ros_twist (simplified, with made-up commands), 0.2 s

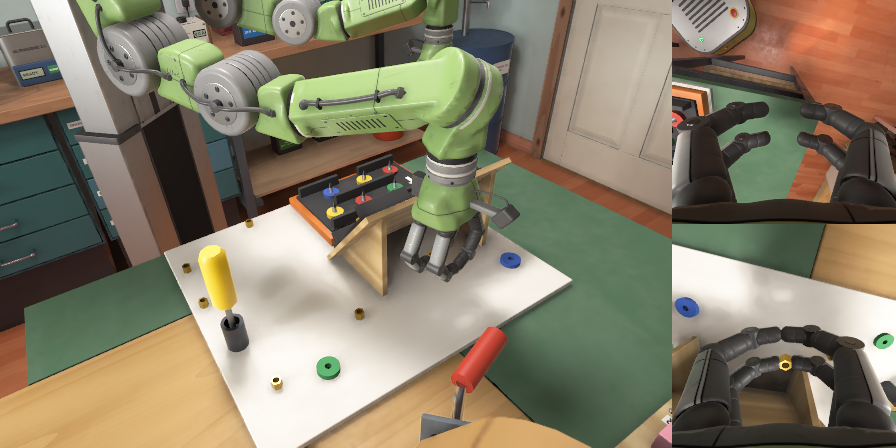R 597 -291 91, 0 0 -100, -45 -89 0, 0, tips 18 -9 130, 18 4 130, -18 14 130, -18 -12 130. L 507 241 104, 0 0 -100, 51 86 0, 30, tips 18 23 131, 18 -23 131, -18 -22 130, -18 23 131. Base. Camera 636 -791 529, -29 76 -59, 95 31 -7

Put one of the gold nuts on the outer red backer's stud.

right_twist: {linear: {x: 0.030, y: 0.091, z: 0.210}, angular: {x: -0.01, y: -0.02, z: 0.11}}
right_gripper: {position: 0.000}
right_thumb: {thumb_x: 0.000, thumb_y: 0.000, thumb_z: 0.000}
right_index: {index_x: 0.000, index_y: 0.000, index_z: 0.000}
right_middle: {middle_x: 0.000, middle_y: 0.000, middle_z: 0.000}
right_ring: {ring_x: 0.000, ring_y: 0.000, ring_z: 0.000}
left_twist: {linear: {x: 0.000, y: 0.000, z: 0.000}, angular: {x: 0.00, y: 0.00, z: 0.00}}
left_gripper: {position: 0.030}
left_thumb: {thumb_x: 0.000, thumb_y: 0.000, thumb_z: 0.000}
left_index: {index_x: 0.000, index_y: 0.000, index_z: 0.000}
left_middle: {middle_x: 0.000, middle_y: 0.000, middle_z: 0.000}
left_ring: {ring_x: 0.000, ring_y: 0.000, ring_z: 0.000}
cmd_vel: {linear: {x: 0.000, y: 0.000}, angular: {z: 0.00}}
